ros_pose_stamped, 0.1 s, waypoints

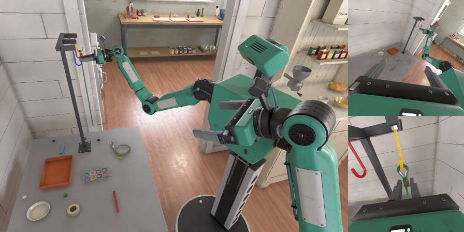R 438 -893 1382, 90 -40 -16, -41 -91 0, 22. L 491 89 1585, 10 -89 -45, -97 -19 17, 110. Base. Camera 861 328 1898, -57 -57 -59, -75 66 8
right_pose: {position: {x: 0.4378, y: -0.8929, z: 1.3825}, orientation: {x: 0.743, y: -0.160, z: 0.635, w: 0.135}}
right_gripper: {position: 0.0223}
left_pose: {position: {x: 0.4911, y: 0.0889, z: 1.5852}, orientation: {x: 0.684, y: -0.506, z: 0.357, w: 0.386}}
left_gripper: {position: 0.1100}
base: {forward: 0.0000, left: 0.0000, turn_left: 0.000}

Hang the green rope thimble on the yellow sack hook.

right_pose: {position: {x: 0.4385, y: -0.8929, z: 1.3816}, orientation: {x: 0.746, y: -0.160, z: 0.633, w: 0.134}}
right_gripper: {position: 0.0319}
left_pose: {position: {x: 0.4909, y: 0.0895, z: 1.5851}, orientation: {x: 0.683, y: -0.506, z: 0.358, w: 0.386}}
